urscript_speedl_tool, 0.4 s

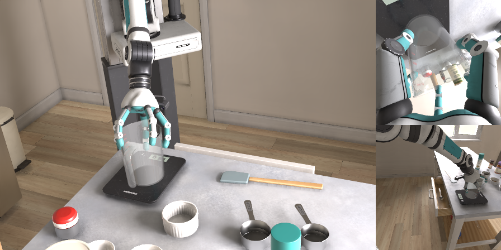R -187 723 1175, -4 79 -61, -6 -62 -79, 135, tips 0 -84 147, 64 -19 147, 43 60 146, -40 57 147, -57 -18 147. Camera 1004, -4 50 87, 100 8 0

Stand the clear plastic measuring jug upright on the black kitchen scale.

speedl(in_tool([0.000, 0.000, 0.000, 0.00, 0.00, 0.00]), a=5)
rq_move(36)
set_thumb([-0.005, -0.046, -0.008])
set_index([0.061, -0.014, 0.005])
set_middle([0.043, 0.044, -0.002])
set_ring([-0.042, 0.038, 0.003])
set_little([-0.048, -0.017, 0.007])
